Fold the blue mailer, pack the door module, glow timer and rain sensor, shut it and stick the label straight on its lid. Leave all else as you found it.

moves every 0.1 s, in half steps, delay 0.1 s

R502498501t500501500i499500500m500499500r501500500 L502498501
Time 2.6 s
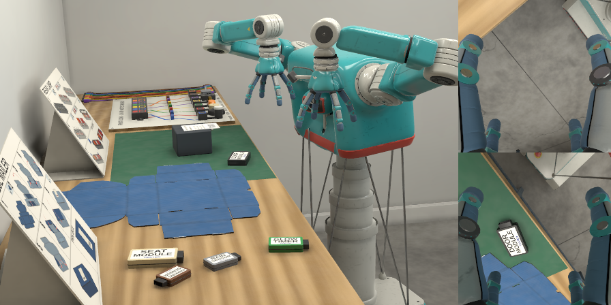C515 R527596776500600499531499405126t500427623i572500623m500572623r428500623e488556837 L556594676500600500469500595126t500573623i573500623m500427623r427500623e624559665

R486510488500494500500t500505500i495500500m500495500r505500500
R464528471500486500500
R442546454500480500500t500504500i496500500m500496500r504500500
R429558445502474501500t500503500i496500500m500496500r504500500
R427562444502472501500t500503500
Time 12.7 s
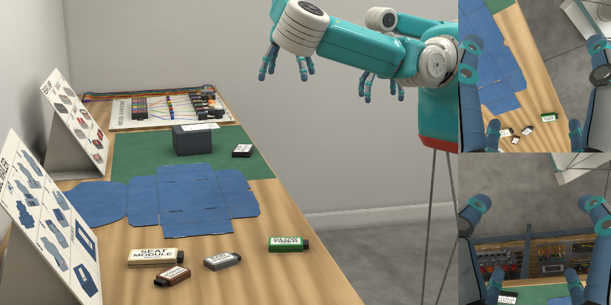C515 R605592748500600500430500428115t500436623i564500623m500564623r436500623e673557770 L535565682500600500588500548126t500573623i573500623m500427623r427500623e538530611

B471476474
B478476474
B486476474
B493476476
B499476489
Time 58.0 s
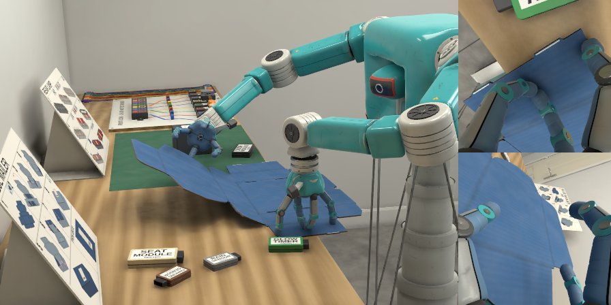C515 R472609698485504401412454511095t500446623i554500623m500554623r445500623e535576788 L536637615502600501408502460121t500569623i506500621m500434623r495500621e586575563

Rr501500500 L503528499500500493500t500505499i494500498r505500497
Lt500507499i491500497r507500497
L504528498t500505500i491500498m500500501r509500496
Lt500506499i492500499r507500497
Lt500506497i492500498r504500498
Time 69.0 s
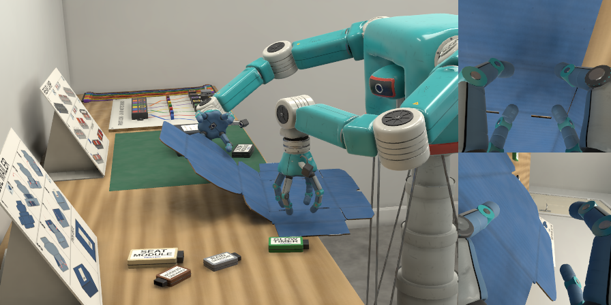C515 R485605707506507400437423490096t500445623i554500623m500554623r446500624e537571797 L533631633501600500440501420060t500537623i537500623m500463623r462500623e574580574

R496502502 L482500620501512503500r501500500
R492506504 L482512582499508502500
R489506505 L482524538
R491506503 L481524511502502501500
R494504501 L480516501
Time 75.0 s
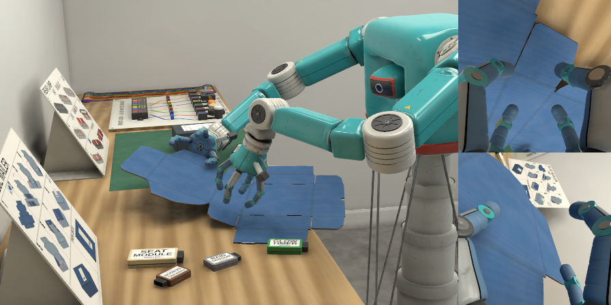C515 R468615704467494406417455532096t500445623i554500623m500554623r445500623e540586791 L495624632456586524452500412060t500537623i537500624m500463623r463500623e577583573

L461514443508500520500
L468526462505500511500
L480528479
L493524493
L500522500
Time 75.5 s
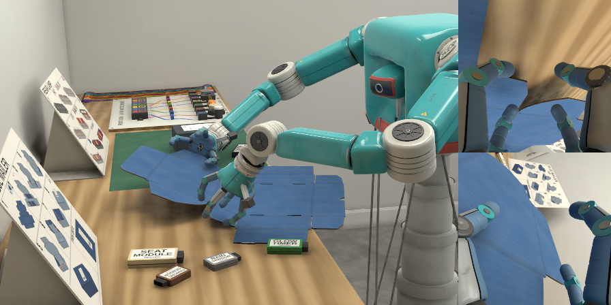C515 R468615704467494406417455532096t500445623i554500623m500554623r445500623e540586791 L486628621446579529452500412060t500537623i537500624m500463623r463500623e580585571

L502516501
hold
L501500498
hold
R503496499
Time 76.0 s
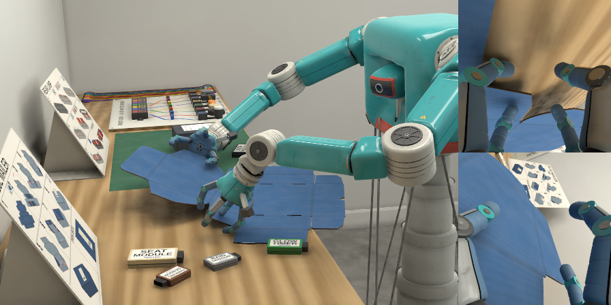C515 R468615704467494406417455532096t500445623i554500623m500554623r445500623e540586791 L486632620446579529452500412060t500537623i537500624m500463623r463500623e580587572

L502496501
hold
L504498501502500504500
L510500499504500508500
L514502500503498509500
L518502502504498508500
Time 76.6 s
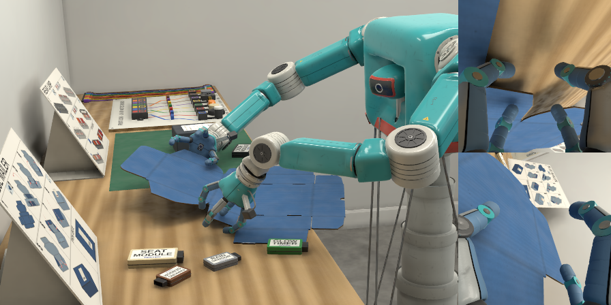C515 R468615704467494406417455532096t500445623i554500623m500554623r445500623e540586791 L487632620443576531452500412060t500537623i536500623m500463623r463500623e582588572

L518500505502500504500i502500500e514502490
L516502506i503500500e510498492
L511502505
L505500503i504500500
Li505500500
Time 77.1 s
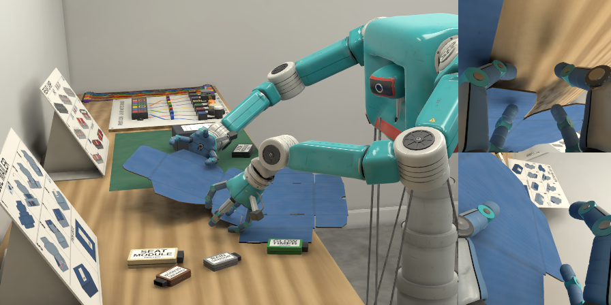C515 R468615704467494406417455532096t500445623i554500623m500554623r445500623e540586791 L490632621441574531453499412060t500537623i534500623m500463623r463500623e585589569

Li506500500
Lt500505500i511500500m500496500r496500500
L494494501498506496500t500513500i521500499m500487500r487500500
L486488503494514491500t500516500i528500498m500484500r484500500
L482484502492520487500i529500498
L482486505491524484500i525500498r492500500
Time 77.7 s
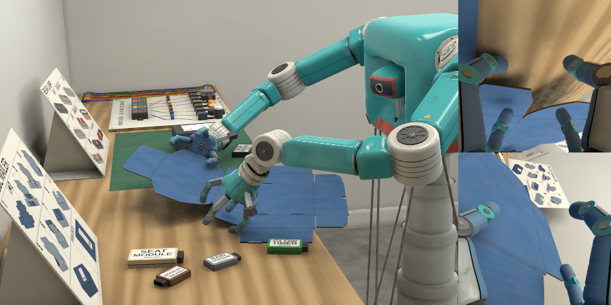C515 R468615704467494406417455532096t500445623i554500623m500554623r445500623e540586791 L488631622446577533447499415085t500550623i548500622m500451623r452500623e583587570

L487492508488524485500i519500498
L494498513486524486500
L497502512486524486500i508500498m500499500
L497502512488524485500i504500499
L498502513487522487500i499500500
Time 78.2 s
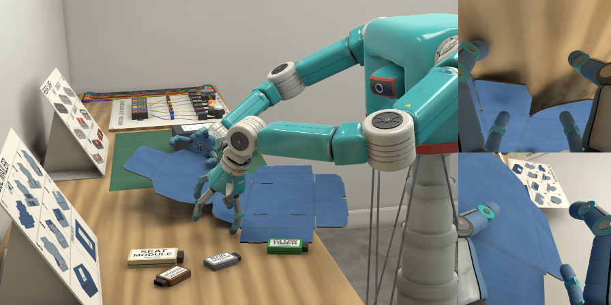C515 R468615704467494406417455532096t500445623i554500623m500554623r445500623e540586791 L486630625467588533428499431093t500553623i567500621m500447623r446500623e570580578

L498502513488520489500i496500501
L501504510493512493500i490500502
L504506505498506496500i489500502
L509508504i491500502
L513506506i494500501
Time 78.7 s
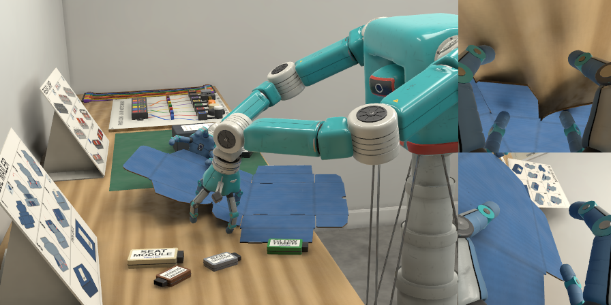C515 R468615704467494406417455532096t500445623i554500623m500554623r445500623e540586791 L486632627476592531421500439093t500553623i558500622m500447623r446500623e566579582

L514506507i495500501
L516504508
hold
L505502503
hold
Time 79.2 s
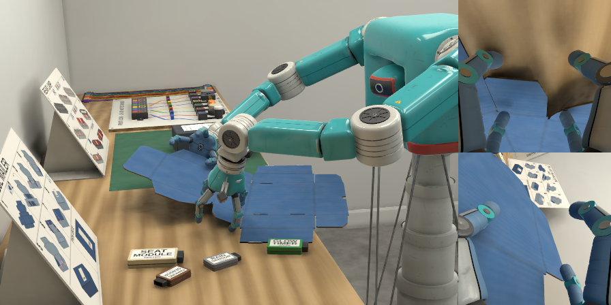C515 R468615704467494406417455532096t500445623i554500623m500554623r445500623e540586791 L488633628476592531421500439093t500553623i551500623m500447623r446500623e567580581

Li502500501
L503502502i503500500
L509502504502496501500
R497498501 L516502508502494501500i504500500
R491496499498502499500 L521500509502494501500
R485496497498504496500 L519500508502494501500i505500500
R481494497499506494500 L517500507500492500500i505500500
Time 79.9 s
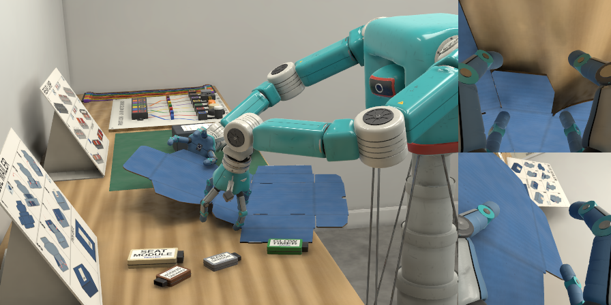C515 R467615704466494406417456533096t500445623i554500623m500554623r445500623e540586790 L491632629475592530423499437093t500553623i551500623m500447623r446500623e569580579

R476494496499508494500 L516500506500492500500i506500500
R473496497496508495500 L516500506502494501500
R476496496497506493500 L516502506502494501500
R475496498499506494500 L516502508502492501500i505500500
R475496498499508494500 L516502508501492498500
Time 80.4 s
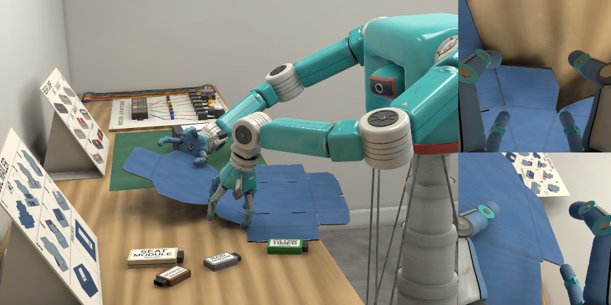C515 R460615703460494409417461539096t500445623i554500623m500554623r445500623e539587785 L495632631473592528427499432093t500553623i553500623m500447623r446500623e571580577

R474496495496508495500 L516502508501494498500i505500500
R474494495496508495500 L513502509502494501500
R474496495497506493500 L513502509502494501500
R474496495497506493500 L515502510502492501500
R478496497498506496500 L515504510
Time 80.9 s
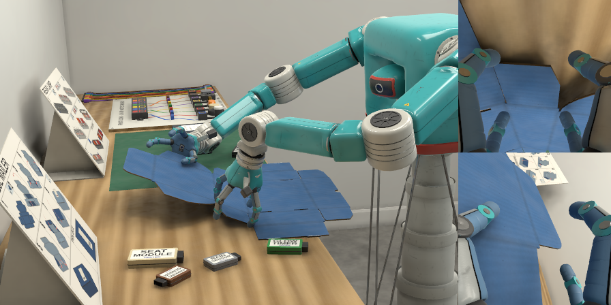C515 R452614702453494412417467546096t500445623i554500623m500554623r445500623e537587776 L498632633471592526431499428093t500553623i555500623m500447623r446500623e572581576

R483496496498506496500 L513504506503494499500
R492496497 L509504504
R497496501
hold
hold
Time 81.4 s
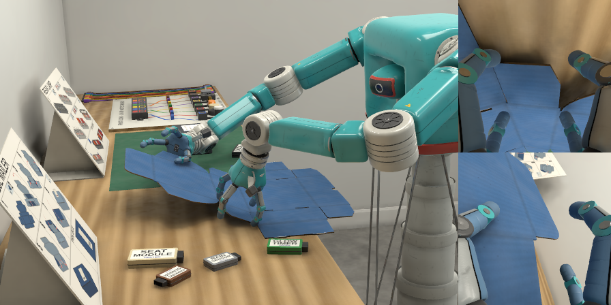C515 R449614702451494413418469548096t500445623i554500623m500554623r445500623e536587773 L499632634471592526432499426093t500553623i554500623m500447623r446500623e572581576

R503498507 L501486498t500496501i498500500m500505500r504500500
R503496517 L502470501501500503500t500488501i489500500m500512500r511500500
R509496523502498501500 L512458518496508514500i489500500m500512500r511500500
R517496521502494501500 L532460543487518523500i489500500m500512500r511500500
R532498514504488501500 L554468570481526533500t500496500i488500500m500512500r512500500
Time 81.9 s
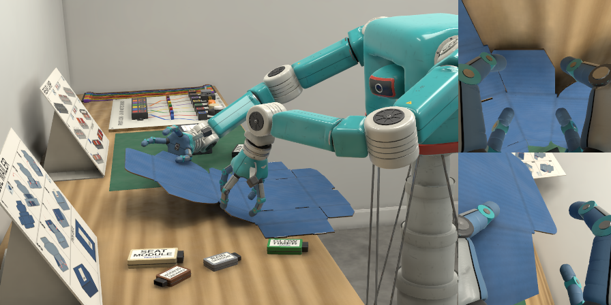C515 R450614705452494412418469547096t500445623i554500623m500554623r445500623e537586776 L501627636467591525429493429073t500543624i546500623m500457623r455500623e573579575

R543500507507480500500 L566476588478532540500t500496500i488500500m500512500r512500500
R552502506509476501500 L569486599479526542500t500488500i488500500m500512500r512500500
R554502502509476501500 L561494603483514539500t500487500i487500500m500512500r513500500
R549504502509478501500 L548506612492496533500t500487500i489500500m500505500r506500500e464560579
R544500498507480500500 L539514615500480529500t500493500i494500500m500505500r506500500e459564605
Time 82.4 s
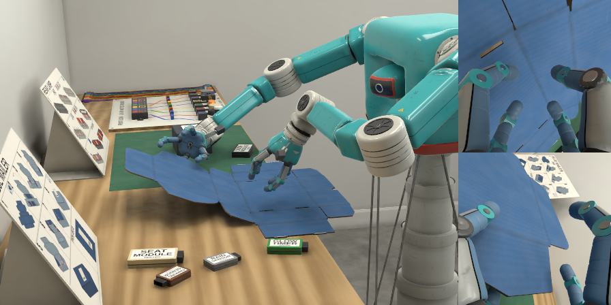C515 R462615706469501405411466529096t500445623i554500623m500554623r445500623e537583786 L517623661441578518426456448044t500530624i530500624m500473623r472500624e571585580

R528498490506488499500 L530512602506478523500t500496498i495500498m500505498r505500498e438504600
R513494484 L523508580505482518500t500488495i484500493m500518493r518500493e416428590
R506496480502498501500 L516510559504484515500t500495498i494500498m500505498r506500498e421410586
R505494482 L508510534503490509500t500490497i487500495m500511496r512500495e457446560
R506494484 L506510513t500505503i507500504m500492504r492500504e484478528
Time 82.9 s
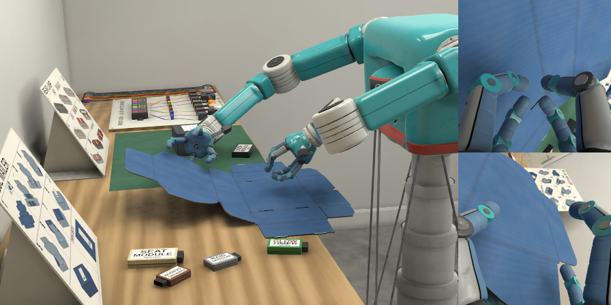C515 R468616703476504403409465521096t500445623i554500623m500554623r445500623e536580788 L523627683424565509446446436020t500518621i516500620m500484620r484500620e552578608

R502494489 L505508503500498500500r492500503e494490513
L502510501i509500504e496494507
R502498501 L502508501e497494505
L503508499t500501500i502500500e497494505
L502508501m500499500e496492507
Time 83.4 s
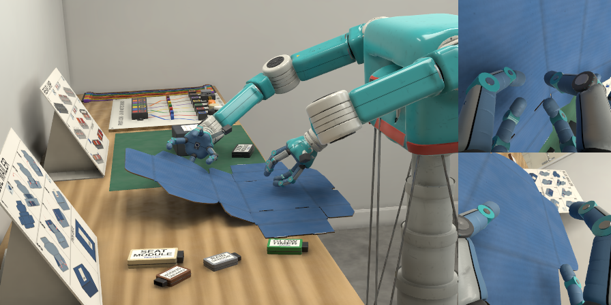C515 R468615701477504403409465521096t500445623i554500623m500554623r445500623e536580787 L523629684424565508447446435033t500523623i523500623m500477623r477500623e551576610

L502508501e497494505
L502508501e497494505
L501508498e497494505
L501510498e496492507
L500512500e494490508
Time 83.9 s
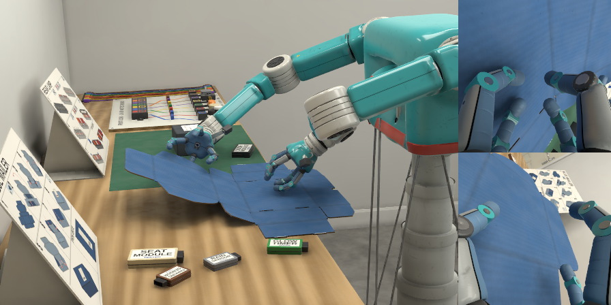C515 R468615701476504403409465521096t500445623i554500623m500554623r445500623e536580787 L523632683424565508447446435034t500524623i524500623m500477623r476500623e550574612

L502512501e496492509
L502512501e496492509
L503514499e496494509
L503514499e497498508
L501514498i504500501m500496501e499502504
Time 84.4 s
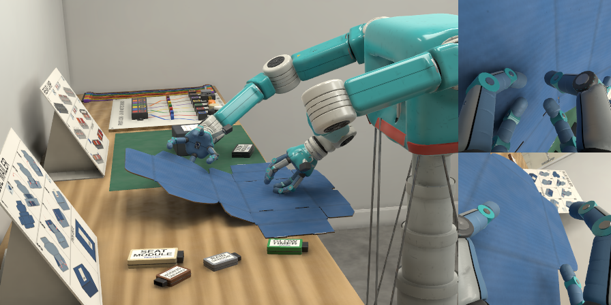C515 R468615701476504403409464521096t500445623i554500623m500554623r445500623e536580787 L523635684424564508447446435030t500524623i520500622m500480622r476500623e548572614

Li505500502m500495502
Li506500502m500494502
Li507500503m500493503
Li508500503m500492503
Lm500491503
R498498499 Li509500503
Li510500503m500490503
Li511500503m500489503
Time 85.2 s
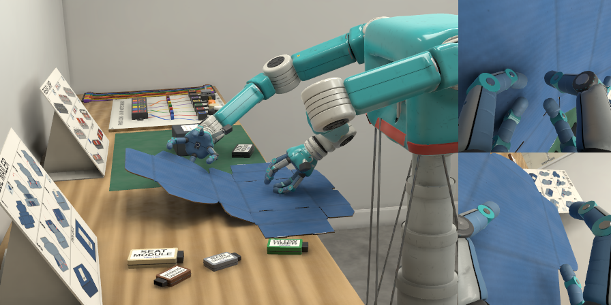C515 R468615701476504403409464521096t500445623i554500623m500554623r445500623e536580787 L523635684424565508447446435030t500524623i520500622m500480622r476500623e548571615

Li512500504m500488504
Lm500487504
Li513500504
R501494498 L501516498i514500504m500486504
R502486497501498503500 L501518498i515500504m500485504e501506503
R504478493502496508500 L501522498m500484504e499504504
R509474494502494511500 L501524498i516500504m500483504e500506507
R521466497504488522500 Li517500504
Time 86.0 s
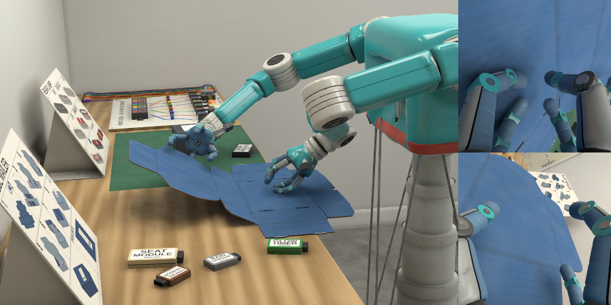C515 R470612700479504402410460518096t500445623i554500623m500554623r445500623e536578788 L523635684424564508447446435030t500524623i520500622m500480622r476500623e548569616

R535458502507482536500 Li518500504m500482504
R545456504509478544500 Li519500505m500481505
R553460507509478547500e505466539 Lm500480505
R558464510507476550500r500500499e506468538 Li520500505m500479505
R560470511505476549500 Li521500505m500478505
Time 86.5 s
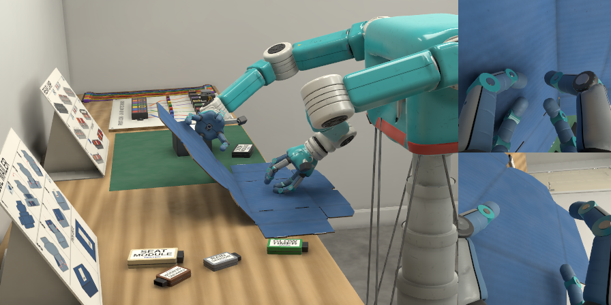C515 R481602702493506400428430501096t500445623i554500623m500554623r445500623e537572796 L523635684424564508447446435030t500524623i520500622m500480622r476500623e547569616

R562478512505476549500 Li522500505
R563482513505478549500 Lm500477505
R563490513507480550500 Li523500505m500476505
R562498515507484550500 Li524500505m500475505
R558502515507486548500 Li525500505m500474505
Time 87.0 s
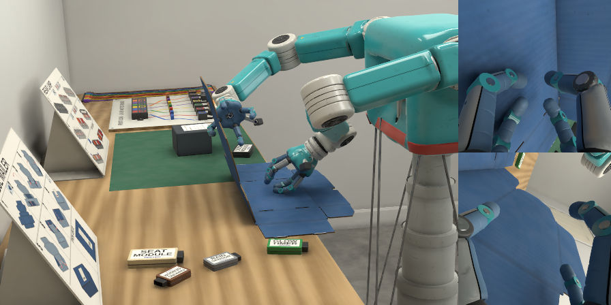C515 R499598705508512401470406486096t500445623i554500623m500554623r445500622e540566806 L523635684424564508447446435030t500524623i520500622m500480622r476500623e547569616

R548504511504488541500r500500501
R532502507504492527500 Li526500505m500473505
R513500502502496511500 Li527500505m500472505
Li528500505m500471505
Rr501500500
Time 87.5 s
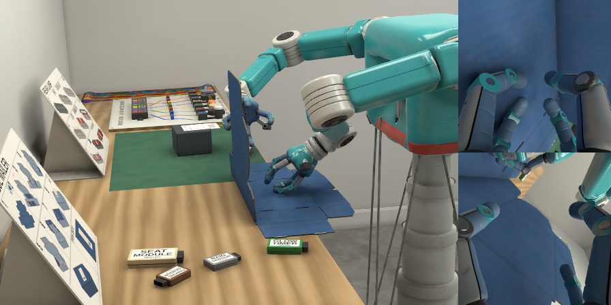C515 R508599707512518402496402481096t500445623i554500623m500554623r444500623e544565813 L523635684424564508447446435030t500524623i520500622m500480622r476500623e547569616

L498498499500500500500i529500504m500470504
Rr502500500 Li530500504m500469504
Lm500473502
Li520500502m500479502
L504514498i517500502m500482502
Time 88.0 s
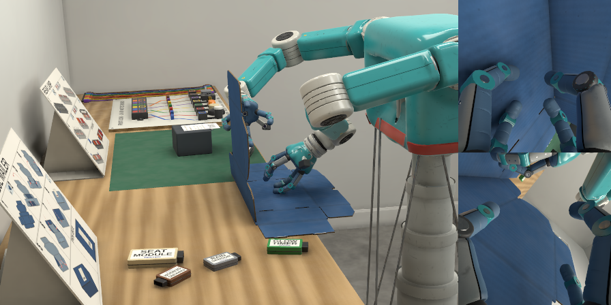C515 R508599707512518402496402481096t500445623i554500623m500554623r445500623e544565813 L522633684423564508447445435041t500524623i531500625m500469625r476500623e547568615

Li515500502m500484502
L500498500500500500500i514500501m500485501
Li512500501m500487501
Li508500501m500491501
Li503500501m500495501
Li501500500m500498500
L500498500i499500500m500501500
Li496500500m500503500
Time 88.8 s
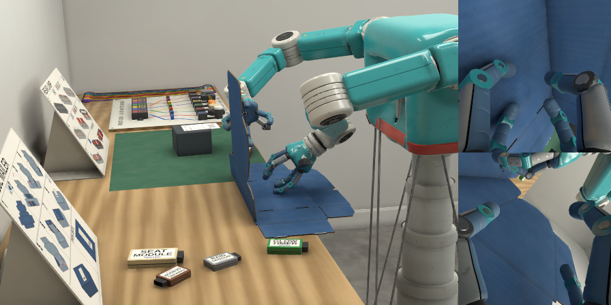C515 R508599707512518402496402481096t500445623i554500623m500554623r445500623e544564813 L522632684423563509448445435046t500524623i536500626m500464626r476500623e547568615

Li494500499m500505499
Li491500498m500509498
Li491500498m500509498
R506500502501500503500 Lt500506500i499500498m500501498r494500500
R524506504504496519500 Lt500513500i509500499m500491499r487500500
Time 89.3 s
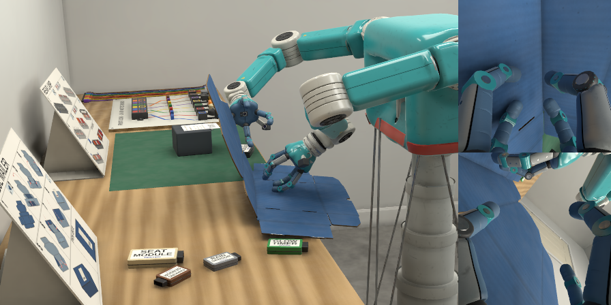C515 R508599707512518402496402481096t500445623i554500623m500554623r446500623e544564813 L522632684423564508447445435038t500524623i527500624m500472624r476500623e547568615

R542512509507490536500
R555518515512486547500 Li510500500
R558524517517484550500 L503498499i509500500m500495500
R557528516520482552500 Li508500500m500496500
R549528516523482549500 Li508500500m500496500
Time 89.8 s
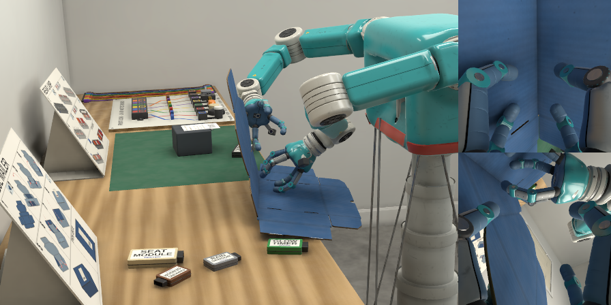C515 R519604710513531406529408474096t500445623i554500623m500554623r445500623e548561818 L522632684423564509447445435058t500536623i533500622m500465623r464500623e547568615

R542528516520482542500 Li508500501
R531520511516486530500 Li508500501
R508504503506496506500 Li508500502
R483486493492506480500 Lm500497501
R456470483480518455500r503500501 Lt500501500m500498500
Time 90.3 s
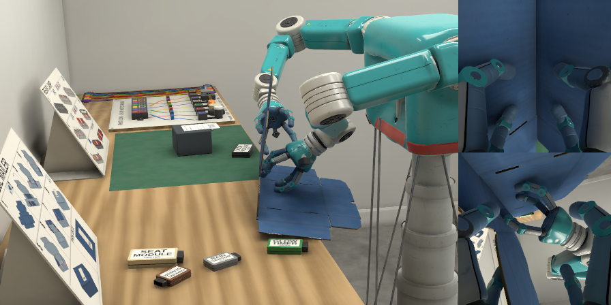C515 R527611713512548413558426467096t500445623i554500623m500554623r444500623e548554819 L522632684423564509448445435060t500536623i536500622m500463623r464500623e547568615

R438458478475524437500r503500501 Li508500501m500500501
R427456475476526428500 Li507500501m500501500
R419462477480524426500r502500500 Li506500501
R414474478482524426500
R411482479485526425500 Li503500500m500501500
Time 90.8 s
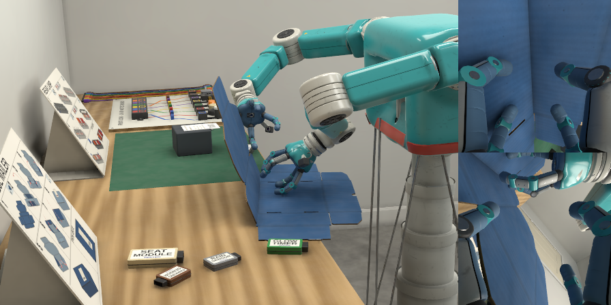C515 R510601708513522403503403478096t500445623i554500623m500554623r446500624e545563813 L522632684423564508447445435061t500537623i540500624m500462623r464500623e547568615

R409496478490526426500
R410506483490526428500r499500500 Li502500500
R415516498491526434500
R427522523493524445500r498500500 L503504499i501500500
R450516560496516466500 L504522498501500498500
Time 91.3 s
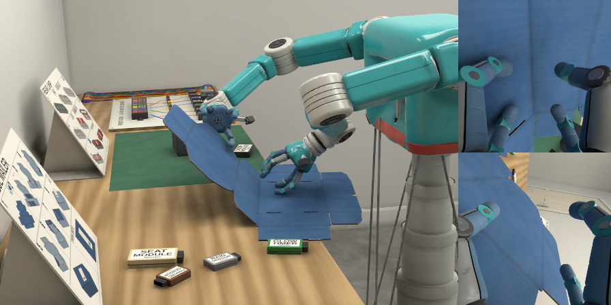C515 R485601703499507400437422496096t500445623i554500623m500554623r447500624e538569800 L522632684423564508447445435060t500537623i539500623m500463623r464500623e547568615

R475506591 L508534496501500496500i501500501
R496496613502498508500 L509522494e501506498
R523492614501492527500 L502498489498500492500i507500503m500494501
R569494594501486549500 L488472478497494479500i511500503m500491502
R615498572500482568500 L476454464499488466500i511500502m500491502
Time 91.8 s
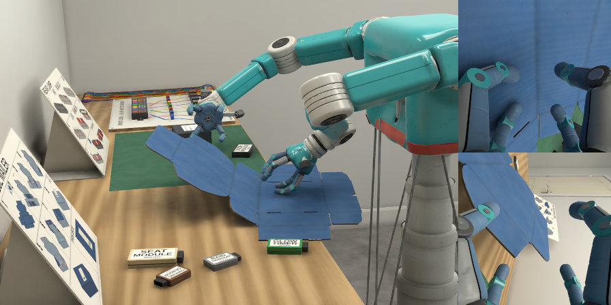C515 R480602727495505400432427500096t500445623i554500623m500554623r446500624e542568809 L523633683425566508446447435055t500537623i531500622m500468622r464500623e547567614

R643502560497480580500 L468456457500486450500i503500500m500498500
R652506553495478586500e587488582 L467476452500482435500i498500499m500501500e507444457
R653510552496478589500e586478572 L471496447503480427500
R651518551495480586500 L477512448506480427500i497500499
R645542549492486581500 L485522458505484438500
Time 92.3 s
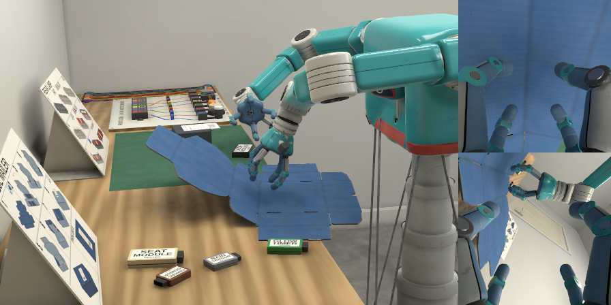C515 R516604744508505400499400495096t500445623i554500623m500554623r446500624e564565832 L516627671465594499437476426061t500537623i539500623m500462623r463500623e549554604

R638564549487490578500 L490526472504490455500
R632578547483494575500 L497528486502494475500
R620584540484496571500 L501522496500498493500
R592596511487498556500 L504512498
R553606478491498542500
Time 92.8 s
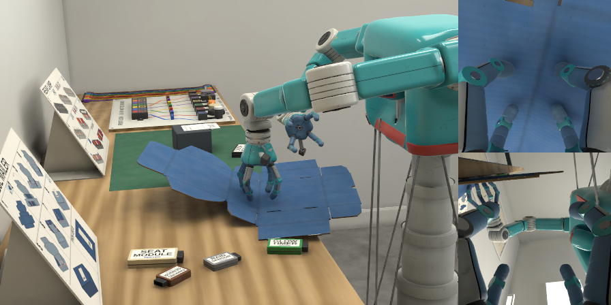C515 R552622757512502401564423507096t500445623i554500623m500554623r446500624e585569842 L513634664500600500439500420060t500537623i537500623m500463623r464500623e549560604

R523616451494498530500 L500500500
R507616440497498522500
R504604440501500517500e484596441
R502584451501500513500
R500546471500500507500
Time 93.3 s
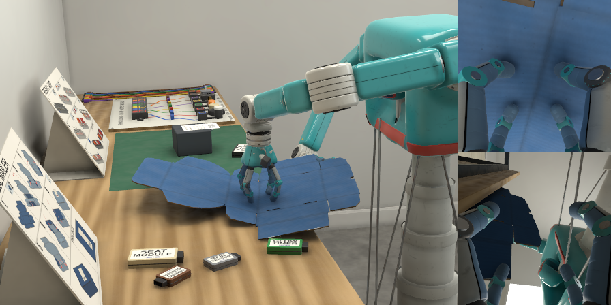C515 R559652745513499401582444511096t500445623i554500623m500554623r446500624e586596831 L513635664499600500439500420060t500537623i537500623m500463623r464500623e549560604

R501514491
hold
hold
hold
hold
